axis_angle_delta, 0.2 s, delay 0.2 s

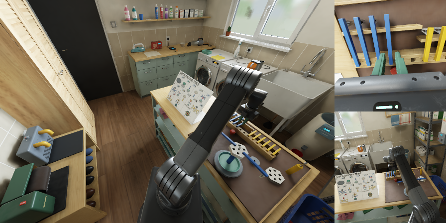R 551 -451 86, 0 0 -100, -81 -58 0, 21. Base. Camera -85 9 712, 73 10 -68, 13 -99 0

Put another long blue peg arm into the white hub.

position: 0.0 0.0 -1.6
base: 0.0 0.0 0.0
